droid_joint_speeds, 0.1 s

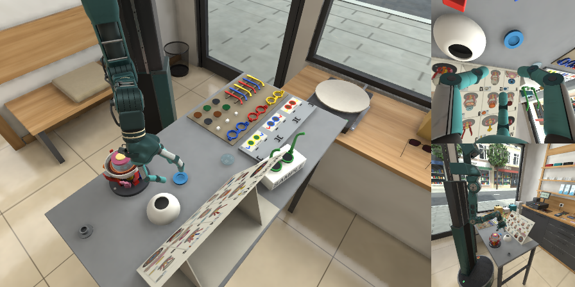R joints -19 -12 126 -8 -88 -105, 337 150 121, 3 54 -84, -66 64 39, 60, tips 0 -38 152, 33 19 152, -33 19 152. Torso joints 826. Base. Camera 794 261 759, -66 4 -75, 5 100 1

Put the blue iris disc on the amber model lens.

[-0.61, -0.02, -0.23, -0.38, 0.42, -0.77, 0.59, 0.000, 0.000, 0.000, 0.000, 0.000, 0.000, 0.000, 0.000, 0.000, 0.000, 0.000, 0.000, 0.00]
